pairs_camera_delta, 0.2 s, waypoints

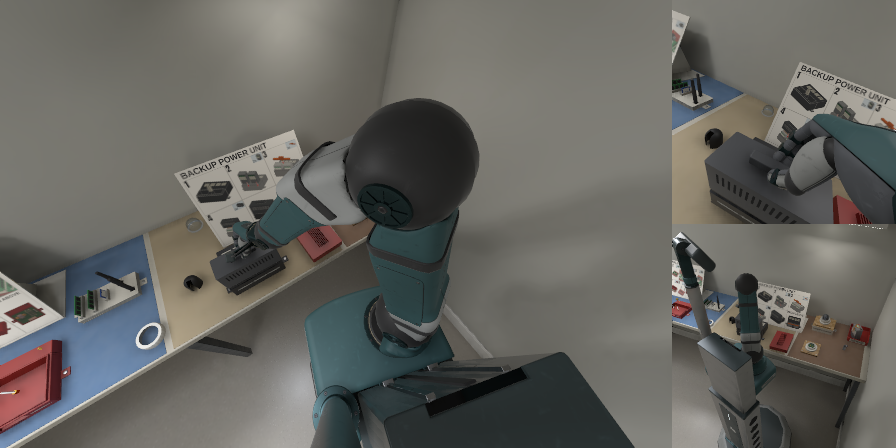R -275 78 655, -33 67 66, -54 -71 45, 11, tips 15 32 124, 21 58 125, 4 58 125. Base. Camera 1570, 0 -55 -84

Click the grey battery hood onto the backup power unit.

position x=+0 y=+8 z=+11 rotation rx=+0.3 ry=-0.2 rz=-0.3 grip=-11 thumb thumb_x=+1 thumb_y=+13 thumb_z=-4 index index_x=-1 index_y=-6 index_z=-2 middle middle_x=+0 middle_y=-4 middle_z=-2 | base forward=+0 left=+0 turn_left=+0.0
